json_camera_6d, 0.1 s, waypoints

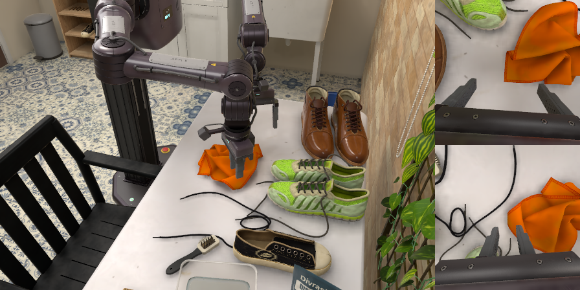R 53 67 1009, 3 77 63, -34 -59 74, 30. L 129 -62 1190, 7 95 29, -99 9 -8, 110. Camera 775, -2 -78 -63
{"right": {"position": [0.053, 0.067, 1.009], "rotation": [-0.942, 0.231, -0.245, -0.336, -0.588, 0.736], "gripper": 0.030}, "left": {"position": [0.129, -0.062, 1.190], "rotation": [0.100, 0.288, -0.952, -0.993, 0.092, -0.077], "gripper": 0.110}}

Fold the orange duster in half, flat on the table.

{"right": {"position": [0.053, 0.076, 1.017], "rotation": [-0.943, 0.231, -0.241, -0.333, -0.586, 0.739], "gripper": 0.030}, "left": {"position": [0.130, -0.053, 1.196], "rotation": [0.100, 0.287, -0.953, -0.993, 0.092, -0.077], "gripper": 0.110}}
